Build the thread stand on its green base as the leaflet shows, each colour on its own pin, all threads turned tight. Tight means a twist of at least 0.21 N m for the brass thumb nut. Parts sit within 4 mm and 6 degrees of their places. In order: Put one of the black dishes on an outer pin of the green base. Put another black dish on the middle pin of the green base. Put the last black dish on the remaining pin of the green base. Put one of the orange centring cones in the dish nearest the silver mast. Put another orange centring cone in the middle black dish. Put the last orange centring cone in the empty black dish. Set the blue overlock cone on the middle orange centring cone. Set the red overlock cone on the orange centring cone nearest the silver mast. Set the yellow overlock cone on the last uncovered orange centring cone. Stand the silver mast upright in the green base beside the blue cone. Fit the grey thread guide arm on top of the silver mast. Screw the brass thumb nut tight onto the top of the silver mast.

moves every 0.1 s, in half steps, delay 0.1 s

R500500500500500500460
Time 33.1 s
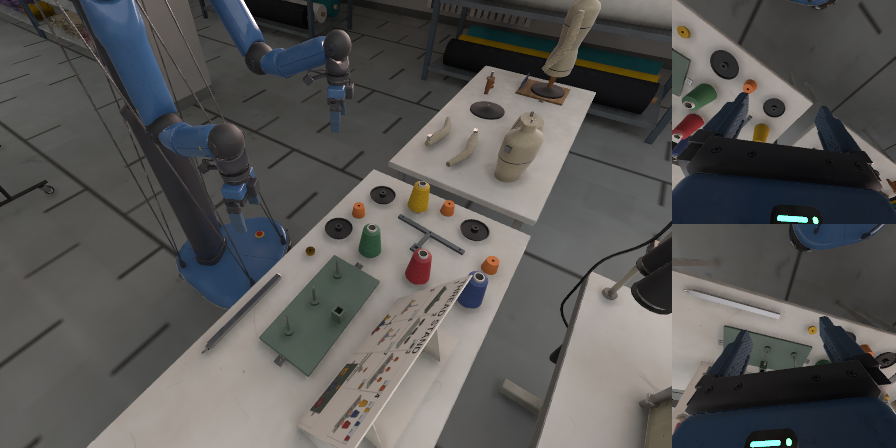C548 R440666406500600500515500599094e381631455 L499651497500600500514500599094e435617538

R506508506500500498460
R514522514500500496460
R526544524500500494500
R539562535498500492461
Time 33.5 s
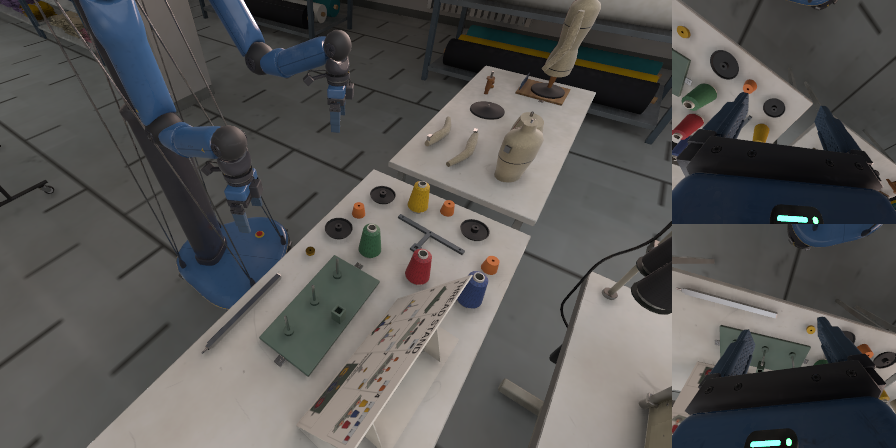C548 R442670408502600500515500599081e380631456 L499651496500600500514500599094e435617538

R545572543498500492500
R547578545500500490500
R549580545500500488500
R551580545498500488500
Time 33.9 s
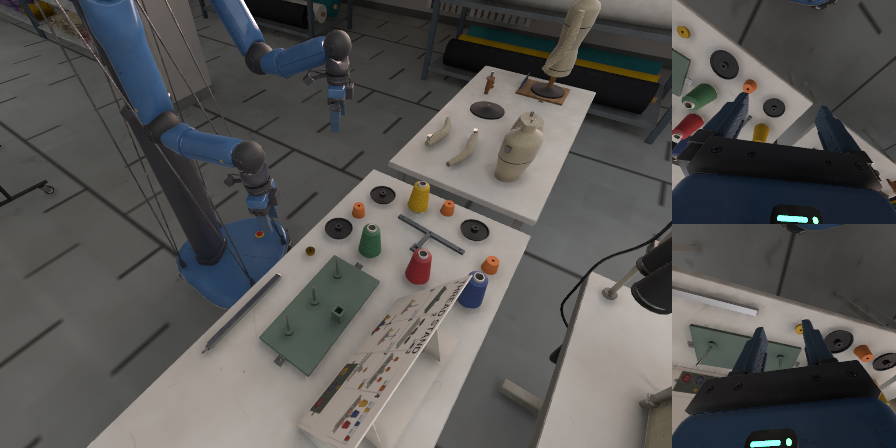C548 R452686417508600499515500599050e378631457 L499651497500600500514500599094e435617538

R551578545498500488500
R549578545498500488500
R543570541498500490500
R537558535500500490500
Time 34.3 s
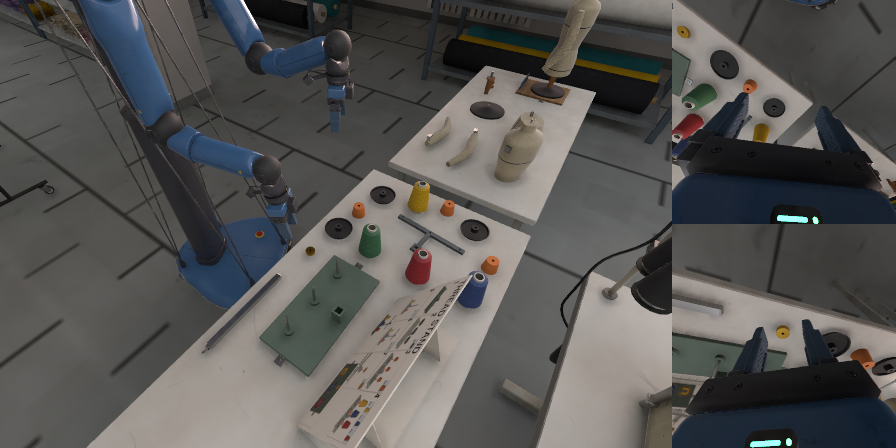C548 R463704427516599497515500599050e380631456 L499651496500600500514500599094e435617538

R530542527500500492500
R520530518
R512516510500500498500
hold
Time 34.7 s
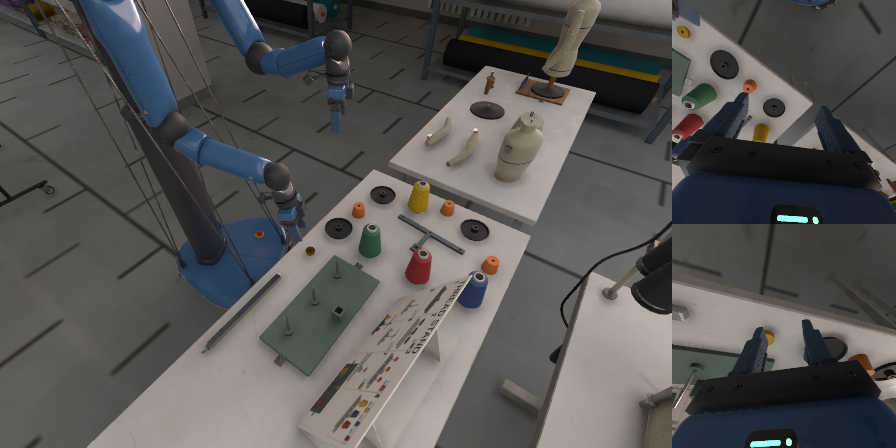C548 R469712432520598497515500599050e384631455 L499651496500600500514500599094e435617538

R500500500500500498500
R498500500
hold
B502501500
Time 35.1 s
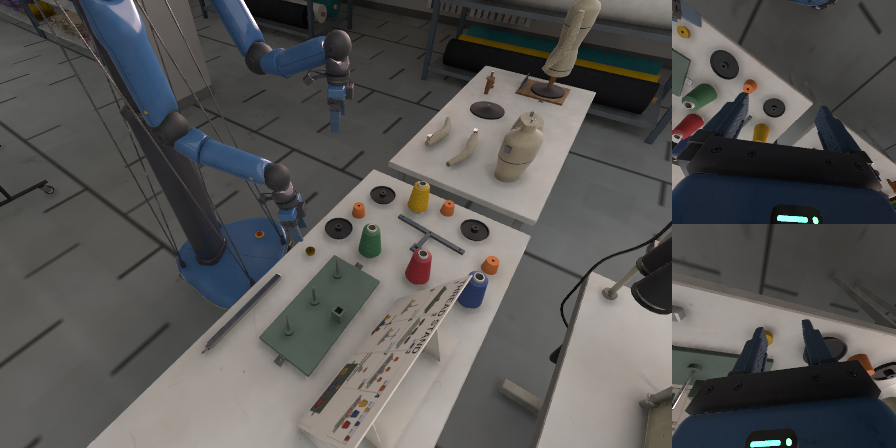C548 R469713432521598497515500599050e384630455 L499651496500600500514500599094e435617538

B508505500
B515510500
B522515500
B527518500
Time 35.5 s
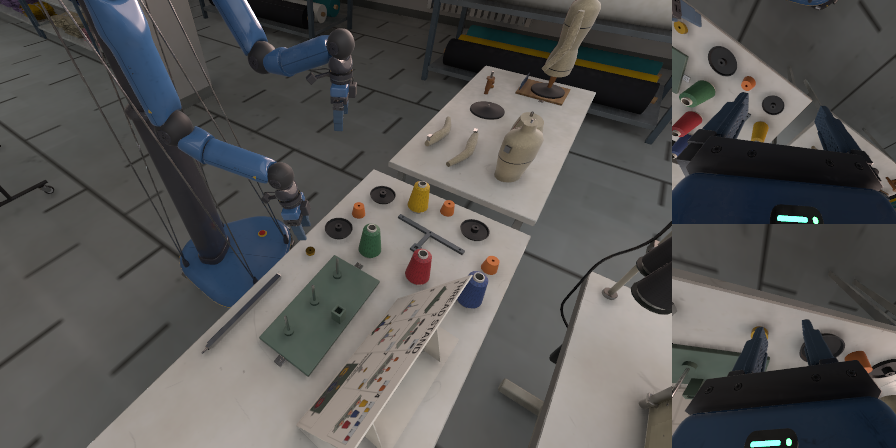C548 R473712434521598497515500599050e387630457 L503650498501600500515500599094e438617539

B531520500
B532520500
B531519499
B527517499
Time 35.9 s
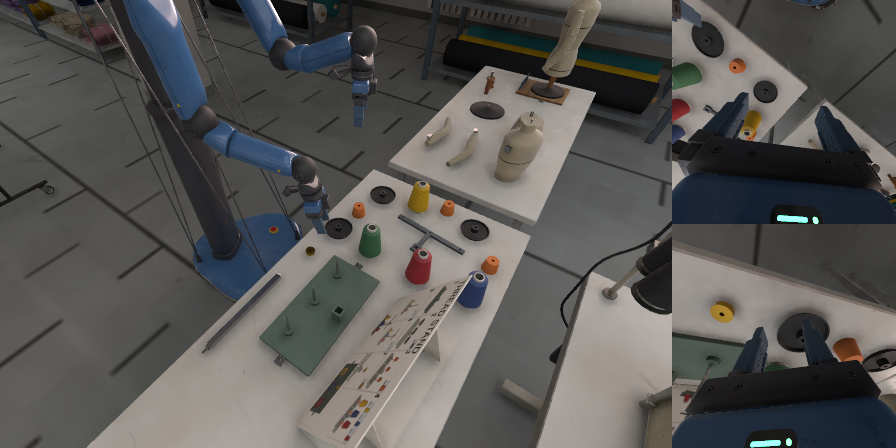C548 R489713441520598497515500599050e402631463 L519651506500600500514500599094e452617546

B522514500
B515510500
B508506500
hold
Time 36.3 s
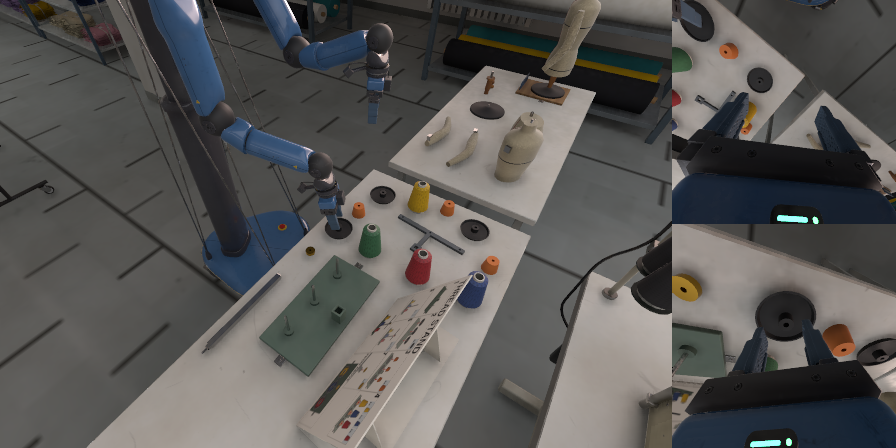C548 R498713445520598497515500599050e413630468 L529651510500600500515500599094e463617550

hold
hold
hold
hold
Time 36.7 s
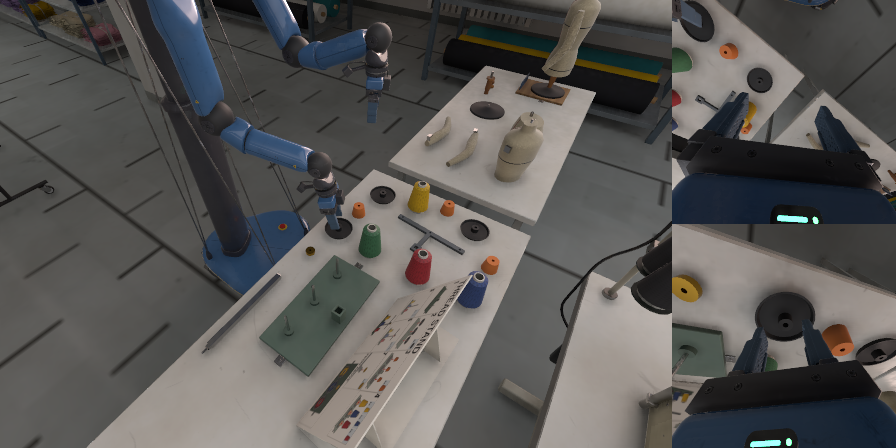C548 R498713445521598497515500599050e413630469 L527651509500600500515500599094e464617551

hold
hold
hold
hold
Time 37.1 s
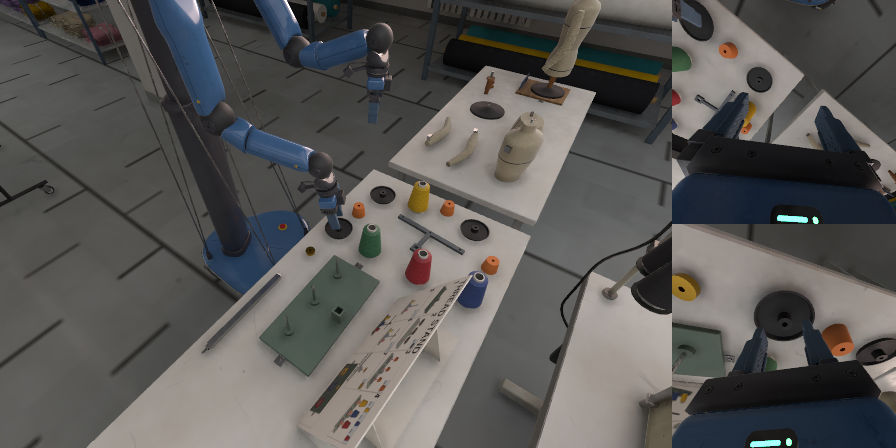C548 R498713445520598497515500599050e413631469 L528651510500600500515500599094e464617551

hold
R504510500
R510520502
R508526502
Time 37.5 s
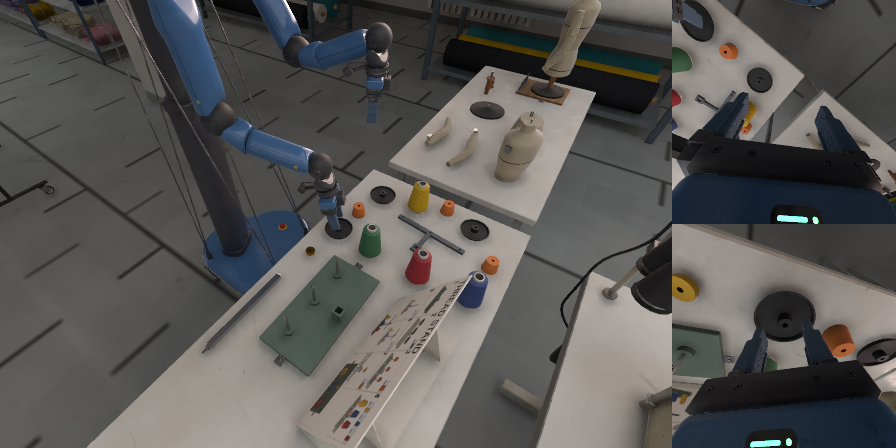C548 R499714445521598497515500599050e414630468 L528651510500600500515500599094e464617551

R502526500
R498522500
R498518500500500500460
R500512500
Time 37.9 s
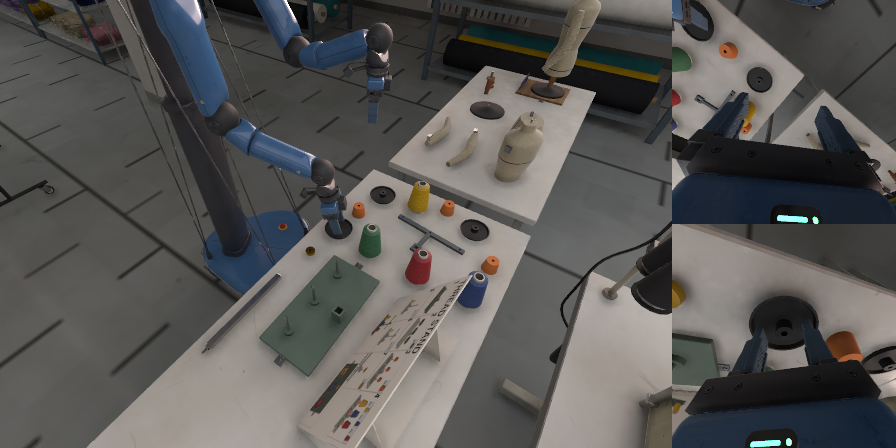C548 R499720445520598497515500599050e417630468 L528651510500600500515500599094e464617551

R500506500
hold
hold
hold
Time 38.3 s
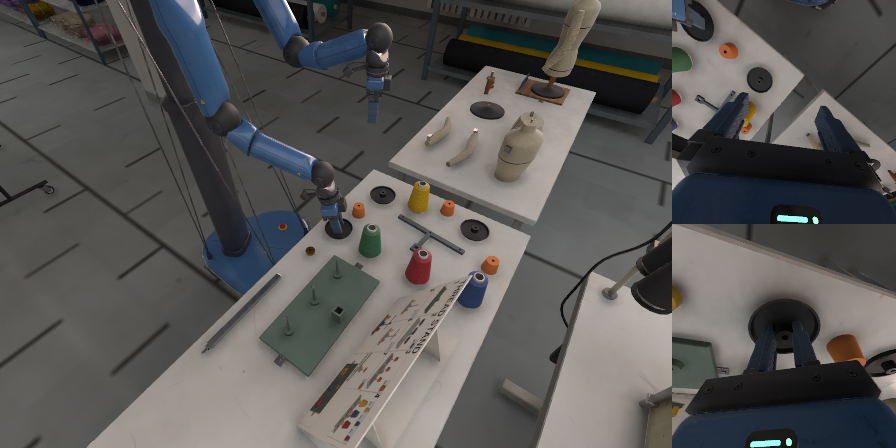C548 R499721445520598497515500599022e418630467 L528651510500600500515500599094e464617551

hold
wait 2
R496482494500502500500
R488464484500504500500
R469456459500510500500
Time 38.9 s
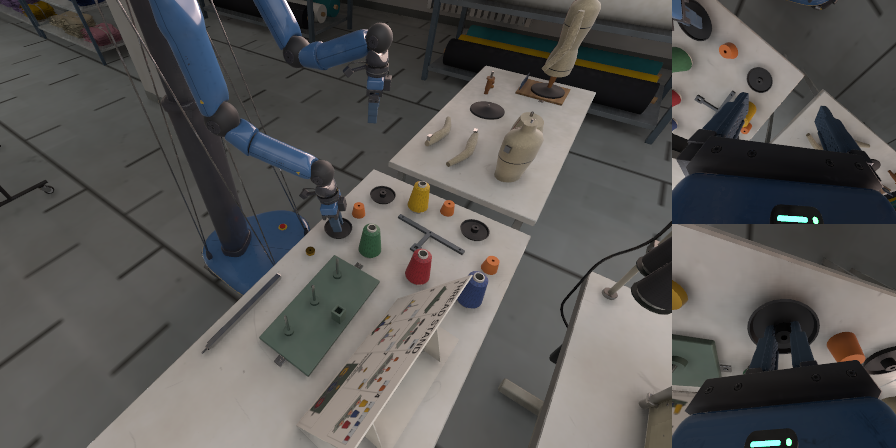C548 R499718444521598497516500599021e417630468 L528651510500600500515500599094e464617551

R451456437500516500500
R441456423500518500500
R439456417500520500500
R443456415498520500500
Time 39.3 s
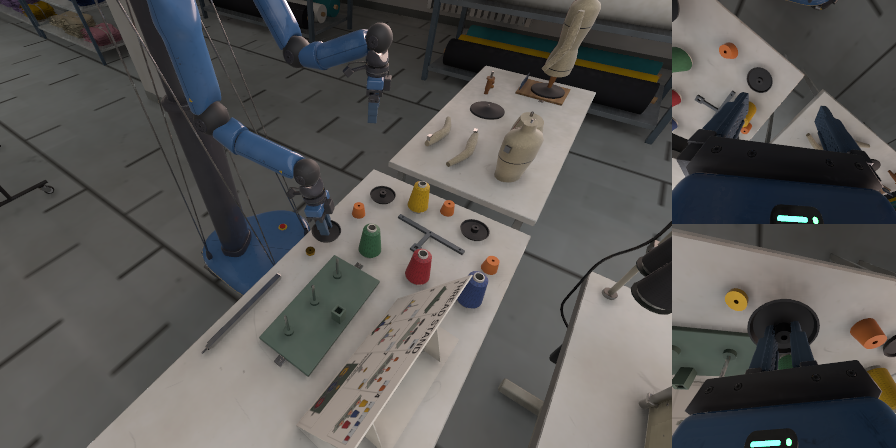C548 R488709430520598495527499596021e409631470 L528651510500600500515500599094e464617551

R445456415498520502500
R451456411498520502500
R458458405500520500500
R464458401500518500500
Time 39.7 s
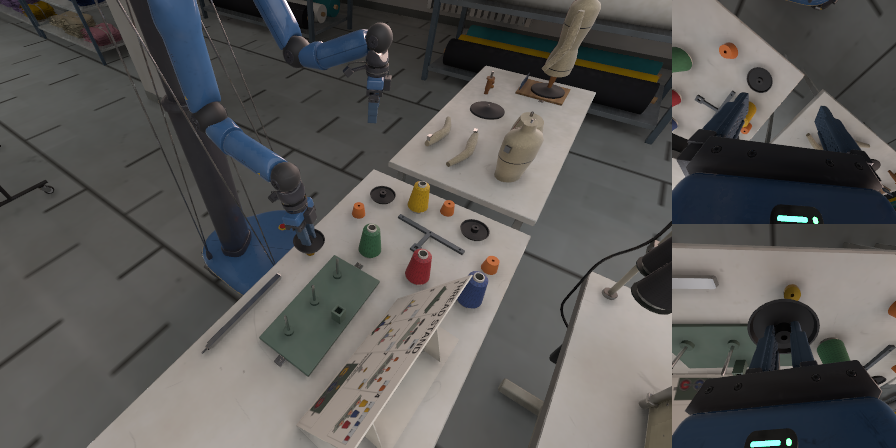C548 R477699412519598492541499591021e407631471 L528651510500600500515500599094e464617551

R470458399498518502500
R476458398498518502500
R482460396500518502500
R486462396500516500500
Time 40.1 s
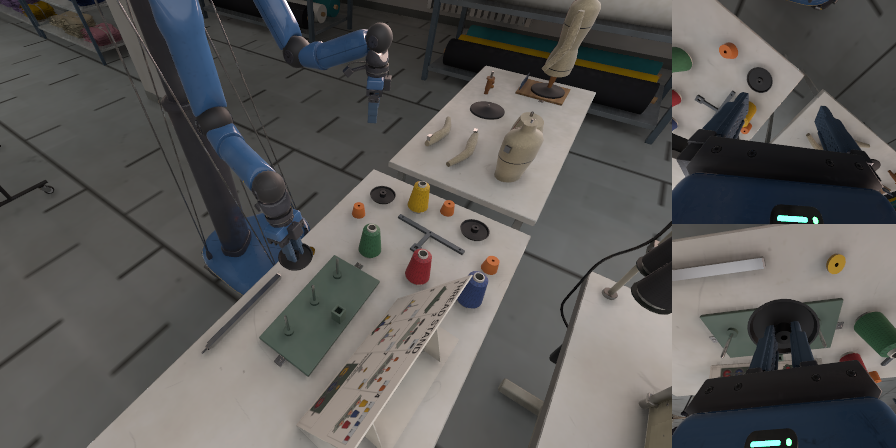C548 R470690390518598489553500585021e413630463 L528651510500600500515500599094e464617551

R490462396498516500500
R490462396498516500500
R490464400500516500500
R491468412500514500500
